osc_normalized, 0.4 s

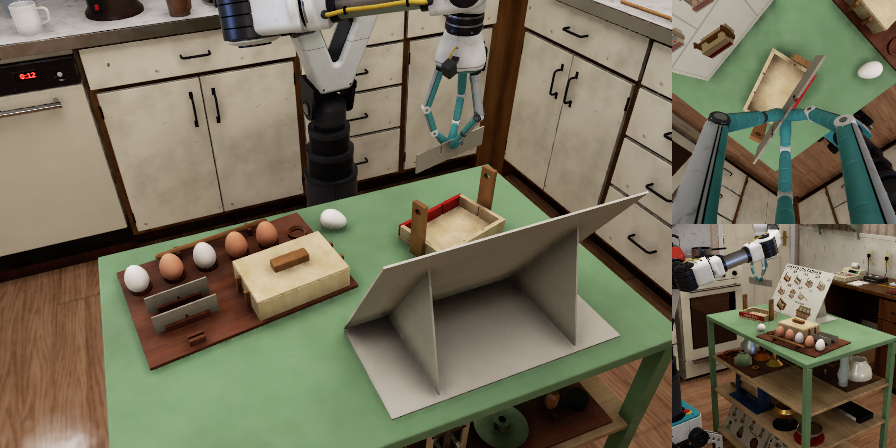R 613 -44 227, -1 0 -100, -98 -18 1, 0, tips 0 -5 198, 3 5 198, -4 4 199. Base. Camera 1342 -627 737, -72 34 -60, 45 89 -3

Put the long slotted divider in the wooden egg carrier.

[-0.005, 0.077, -0.537, -0.002, 0.000, 0.005, 0.44, 0.000, 0.000, 0.000, 0.000, 0.000, 0.000, 0.000, 0.000, 0.000, 0.000, 0.000, 0.000]
